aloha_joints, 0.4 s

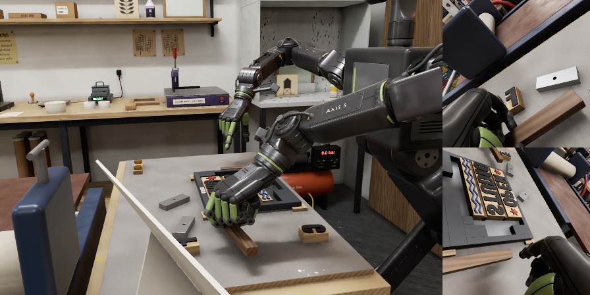R joints 134 73 -143 127 89 -37 6, 397 -237 89, 0 0 -100, 71 70 0, 71, tips 15 -12 123, 15 106 124, 7 43 74, -10 40 66, -21 39 59. L joints 105 55 -123 114 42 -58 89, 523 255 45, 10 2 -99, -98 -15 -10, 7, tips 17 -30 107, 18 -62 108, 6 -43 67, -10 -40 59, -21 -39 54. Torso joints 382. Base. Camera 656 906 386, -17 -95 -26, -98 18 -2
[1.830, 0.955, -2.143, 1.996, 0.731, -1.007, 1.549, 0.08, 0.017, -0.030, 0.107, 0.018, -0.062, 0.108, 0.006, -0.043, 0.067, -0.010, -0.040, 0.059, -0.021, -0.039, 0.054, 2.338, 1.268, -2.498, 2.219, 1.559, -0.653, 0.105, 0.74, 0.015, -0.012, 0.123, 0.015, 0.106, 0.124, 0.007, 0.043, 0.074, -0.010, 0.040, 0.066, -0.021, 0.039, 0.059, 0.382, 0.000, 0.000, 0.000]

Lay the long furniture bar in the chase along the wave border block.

[1.917, 0.872, -2.113, 2.122, 0.858, -1.130, 1.615, 0.00, 0.018, -0.039, 0.102, 0.019, -0.053, 0.104, 0.006, -0.043, 0.064, -0.010, -0.041, 0.057, -0.021, -0.040, 0.052, 2.338, 1.268, -2.498, 2.218, 1.560, -0.653, 0.104, 0.75, 0.016, -0.012, 0.123, 0.015, 0.106, 0.124, 0.007, 0.043, 0.074, -0.010, 0.040, 0.066, -0.021, 0.039, 0.059, 0.382, 0.000, 0.000, 0.000]
